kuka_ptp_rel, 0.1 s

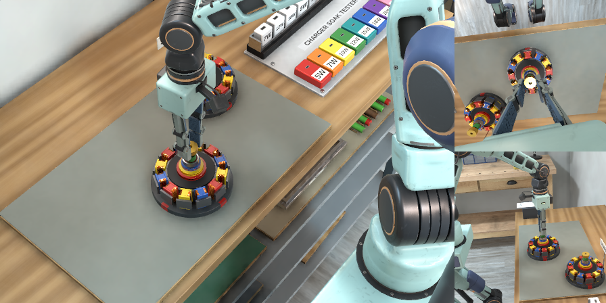R joints 44 30 62 112 -31 57 -157, 459 41 140, 0 1 -100, -16 99 1, 27. Torso joints 307. Base. Camera -117 623 1106, 41 -49 -77, -77 -64 0

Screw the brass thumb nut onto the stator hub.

PTP_REL {A1 -1.36, A2 -0.39, A3 -1.55, A4 -0.44, A5 0.79, A6 0.27, A7 4.38}
GRIP(0.7)
